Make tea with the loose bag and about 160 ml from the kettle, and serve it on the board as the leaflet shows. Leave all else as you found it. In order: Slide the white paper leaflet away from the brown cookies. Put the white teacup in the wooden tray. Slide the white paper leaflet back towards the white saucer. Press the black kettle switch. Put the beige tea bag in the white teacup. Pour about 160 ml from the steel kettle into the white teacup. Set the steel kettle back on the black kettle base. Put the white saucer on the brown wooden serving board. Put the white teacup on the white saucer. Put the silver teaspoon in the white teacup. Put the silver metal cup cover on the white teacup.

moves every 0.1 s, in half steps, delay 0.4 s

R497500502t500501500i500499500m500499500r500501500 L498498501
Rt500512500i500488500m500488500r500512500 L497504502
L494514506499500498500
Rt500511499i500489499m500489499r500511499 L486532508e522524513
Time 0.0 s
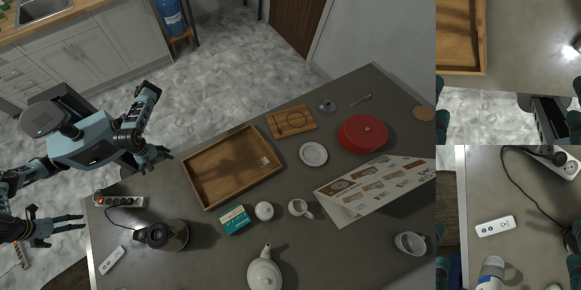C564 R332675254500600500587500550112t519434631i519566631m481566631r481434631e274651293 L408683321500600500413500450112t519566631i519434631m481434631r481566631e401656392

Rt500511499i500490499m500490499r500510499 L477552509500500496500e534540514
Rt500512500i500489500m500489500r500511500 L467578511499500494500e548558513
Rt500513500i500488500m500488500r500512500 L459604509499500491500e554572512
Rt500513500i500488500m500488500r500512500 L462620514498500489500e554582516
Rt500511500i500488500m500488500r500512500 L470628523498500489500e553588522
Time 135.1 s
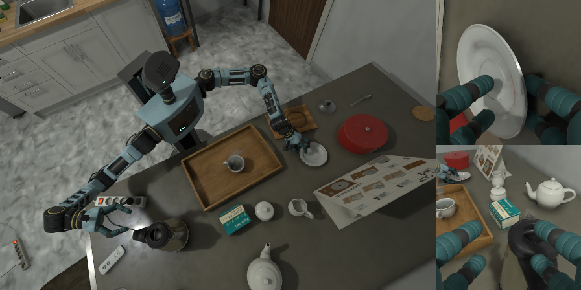C564 R390677263593537500500499400045t519470631i519531631m481530631r481470631e329714312 L582749355563569464440572535026t519521631i519479631m481479631r481521631e526704448

hold
Lt500499500i500505500m500504500r500496500
Li500505500m500504500r500496500
Li500505500m500504500r500496500
Li500505500m500504500r500501500
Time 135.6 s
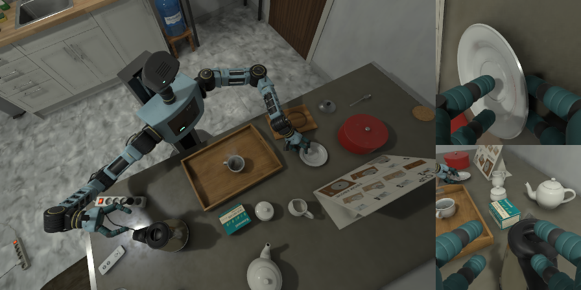C564 R390677263593537500500499400045t519470631i519531631m481530631r481470631e329714312 L582749355563569464440572535019t519517632i519482631m481481631r481519631e526704448

Li500505500m500504500r500501500
Li500505500m500504500
Li500505500m500504500
Li500505500m500504500
Lm500504500
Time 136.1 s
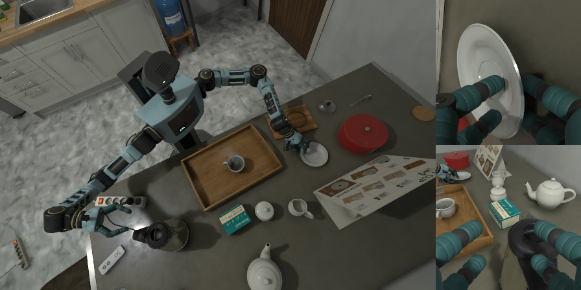C564 R390677263593537500500499400045t519470631i519531631m481530631r481470631e329714312 L582749355563569464440572534013t519519632i519490631m481488631r481518631e526704448

Lm500504500
Lm500504500
Lt500487495i500516491m500515492r500482493
Lt500476489i500530478m500528480r500467482
Lt500471483i500537467m500534469r500459471
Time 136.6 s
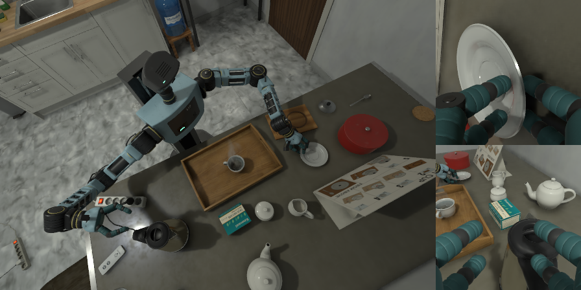C564 R390677263593537500500499400045t519470631i519531631m481530631r481470631e329714312 L582749355563569464440572534007t519519632i519495631m481493631r481518631e526704448

L498498501499500498500t500474485m500532472
L497496502498500497500i500535469r500462472
L498492504494500490500m500531473
L496488505490500483500e499500517
L496482505484500474500e497504525
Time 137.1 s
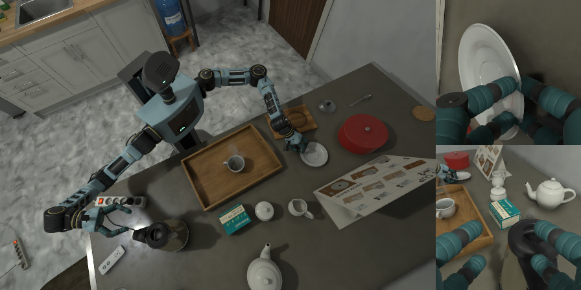C564 R390677263593537500500499400045t519470631i519531631m481530631r481470631e329714312 L582749355563569464440573534000t519514629i519500629m481499628r481513630e526704448

L494474506479500466500e496508528
L494466509477502462500e495512534
L492458510476502461500e494510536
L491450520479506466500i500536467m500533472r500464474
L490440534481508472500
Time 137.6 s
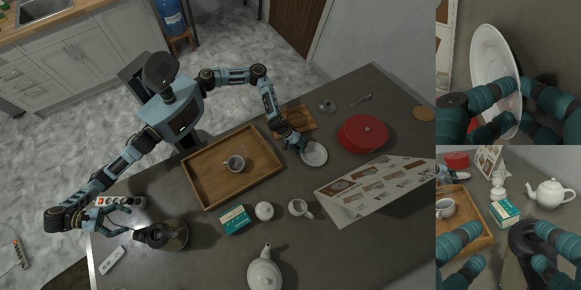C564 R390677263593537500500499400045t519470631i519531631m481530631r481470631e329714312 L582746355572556459451583528000t519513629i519499629m481498628r481512629e526704451

L488438558486512480500
L487442587490516487500
L486454612496518493500
L486470632498518497500t500477487i500537466m500534470
L485484645499516498500
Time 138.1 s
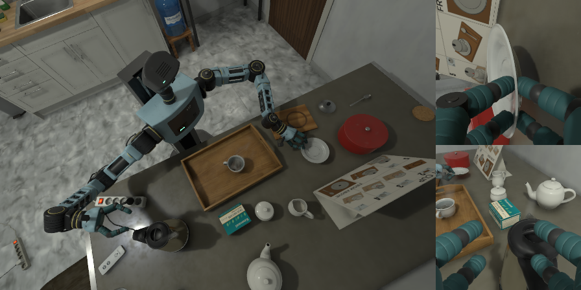C564 R390677263593537500501499400045t519470631i519531631m481530631r481470631e329714312 L580736360579536450469593519000t519512628i519499629m481498629r481512629e524705461

L483496650500516500500
L483502653500516500500
L484506652500516500500
L485504645500514500500
L485504633500512500500
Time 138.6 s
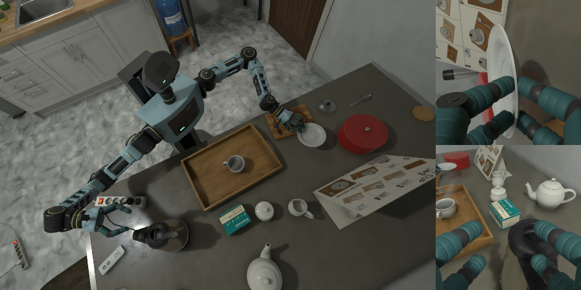C564 R390677263593537500501499400045t519470631i519531631m481530631r481470631e329714312 L577731385573534441473594521000t519512628i519499629m481498629r481512629e512700485

L487500610500510500500
L491500585500508500500
L495498557500506500500
hold
hold
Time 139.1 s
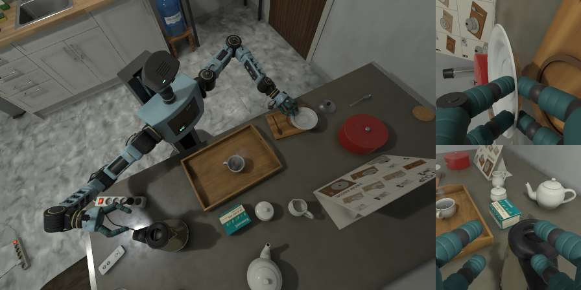C564 R390677263593537500501499400045t519470631i519531631m481530631r481470631e329714312 L574732408568535436475594523000t519512628i519499629m481498629r481512629e492694503

hold
L499498503499500498500t500477488i500537465r500465475
hold
hold
hold
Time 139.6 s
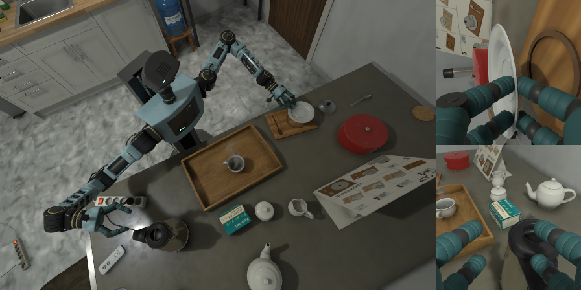C564 R390677263593537500500499400045t519470631i519531631m481530631r481470631e329714312 L573732415566535434475594524000t519512628i519499629m481498629r481512629e487691505

hold
L498504501
L498512501
L496526500
L493538500
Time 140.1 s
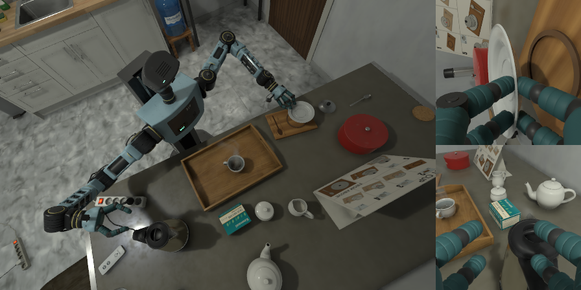C564 R390677263593537500500499400045t519470631i519531631m481530631r481470631e329714312 L573732415567534434476594524000t519512628i519499629m481498629r481512629e487691505

L493544500501500502500t500478488i500537463m500534469
L493544500506500506500
L496534500512500512500
L497524499517500516500
L499516498521500520500
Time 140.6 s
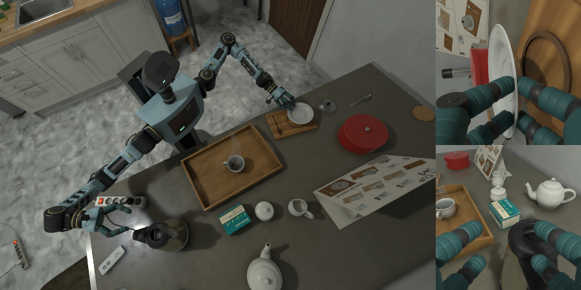C564 R390677263593537500501499400045t519470631i519531631m481530631r481470631e329714312 L573737415567534434476594524000t519512628i519499629m481498629r481512629e487695505

L501512495522500522500e535430469
L501510495523500523500e535432465
L503510493524500525500e536442462
L501510495524502525500
L500512493523502523500
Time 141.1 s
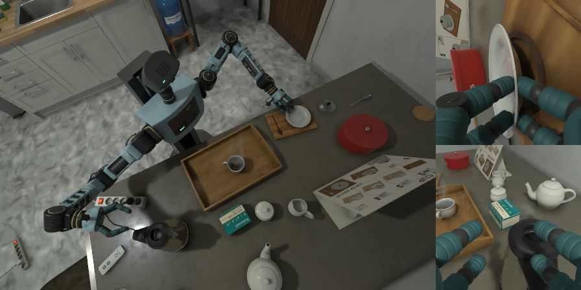C564 R390677263593537500500499400045t519470631i519531631m481530631r481470631e329714312 L572743415562549439465587535000t519512628i519499629m481498629r481512629e491687502

L500510493519502519500
L500508496514500515500i500536465m500533471r500464475
hold
L499502498
L499502498502500503500t500476487i500535466m500531472r500463473
